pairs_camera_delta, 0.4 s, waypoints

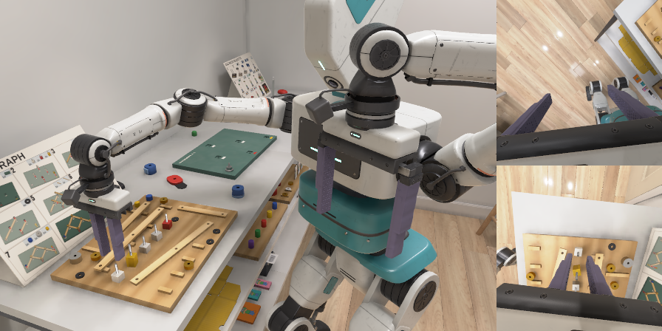R -319 202 895, 1 90 43, -91 -16 37, 32. L 165 90 585, 2 90 43, -56 -35 75, 128. Base. Camera 1442, -2 -90 -43

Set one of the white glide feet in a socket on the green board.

R: position x=+3 y=+57 z=+26 rotation rx=+0.0 ry=-0.4 rz=-0.2 | L: position x=+0 y=+0 z=+0 | base forward=+0 left=+0 turn_left=+0.0
